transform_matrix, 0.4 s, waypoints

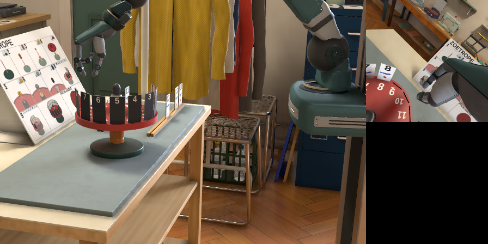R 701 123 205, 1 12 -99, 100 0 1, 5, tips 15 32 125, 15 61 126, 7 44 74. Camera 363 1689 541, 5 -96 -28, -100 -6 2
matrix: -0.004 1.000 0.007 0.701 0.993 0.004 0.118 0.123 0.118 0.007 -0.993 0.205; gripper: 0.005; thumb: 0.015 0.032 0.125; index: 0.015 0.061 0.126; middle: 0.007 0.044 0.074

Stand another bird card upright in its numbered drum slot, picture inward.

matrix: 0.261 0.964 0.047 0.685 0.949 -0.265 0.168 -0.002 0.174 0.001 -0.985 0.107; index: 0.015 0.062 0.126
